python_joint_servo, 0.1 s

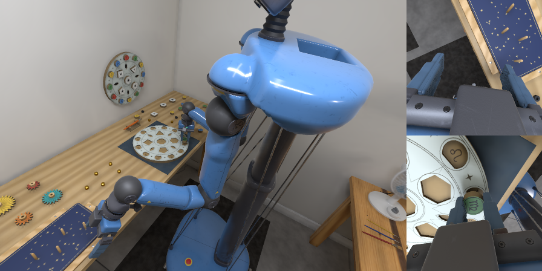R joints 10 -13 119 0 -107 57, 344 -260 56, -1 0 -100, -92 -40 1, 29. L joints 44 -7 133 -1 -94 1, 356 487 188, 36 38 -85, 72 -70 0, 94. Torso joints 774. Base. Camera 27 706 880, 17 -78 -61, -94 -32 15
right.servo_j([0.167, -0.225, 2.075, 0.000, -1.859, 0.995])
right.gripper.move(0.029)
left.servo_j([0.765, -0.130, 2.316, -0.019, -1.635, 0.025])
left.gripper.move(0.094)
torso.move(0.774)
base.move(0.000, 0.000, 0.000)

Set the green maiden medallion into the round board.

right.servo_j([0.157, -0.243, 2.075, 0.002, -1.838, 1.027])
right.gripper.move(0.017)
